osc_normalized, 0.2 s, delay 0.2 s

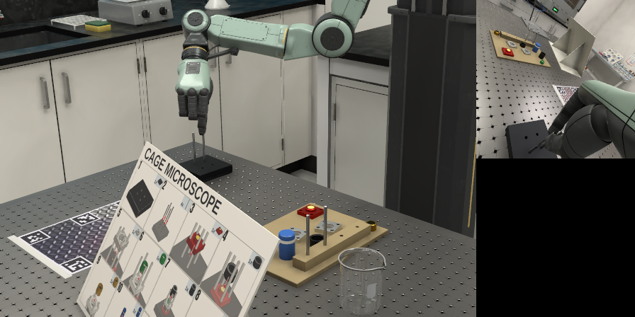R 468 -274 113, 7 7 -100, 74 67 10, 0, tips 19 45 148, 22 65 150, 8 54 76, -13 52 68. Camera 1519 1018 660, -63 -69 -36, -73 68 -3

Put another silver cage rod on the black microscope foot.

[0.001, 0.000, -0.028, 0.000, 0.000, 0.000, 1.00, -0.006, -0.031, 0.006, -0.006, 0.032, 0.007, 0.000, 0.000, 0.000, 0.000, 0.000, 0.000]
